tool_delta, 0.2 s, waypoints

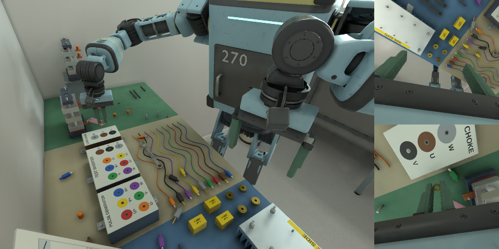R -333 453 672, -1 100 0, -93 -1 -38, 14. L 157 261 283, 0 100 0, -78 0 63, 110. Base. Camera 529, 2 56 83, 100 -4 0

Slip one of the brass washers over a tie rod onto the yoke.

R463539420501500549486 L500500500 B499500500
